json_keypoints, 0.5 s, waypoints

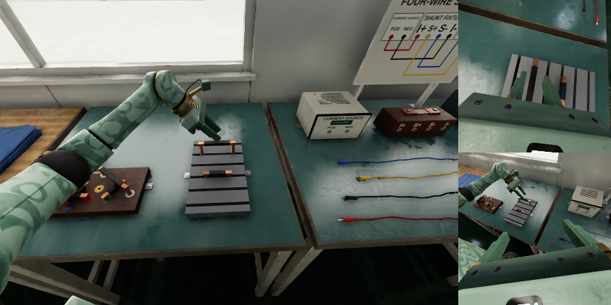R 365 -212 415, 55 60 -58, 78 -61 11, 110. L 614 195 120, 21 -61 -77, -95 -32 0, 34. Base. Camera 159 22 518, 68 20 -71, 28 -96 0
{"right": {"points": [298.6, -284.3, 484.6, 313.6, -172.4, 407.8, 415.6, -251.7, 422.3]}, "left": {"points": [589.2, 268.5, 212.2, 588.6, 186.9, 120.4, 639.3, 203.9, 120.5]}, "base": [0.0, 0.0, 0.000]}

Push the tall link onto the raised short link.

{"right": {"points": [298.4, -284.2, 484.6, 313.4, -172.4, 407.9, 415.4, -251.7, 422.3]}, "left": {"points": [589.7, 267.7, 178.2, 589.4, 186.1, 86.3, 640.1, 203.2, 86.5]}, "base": [0.0, 0.1, 0.000]}
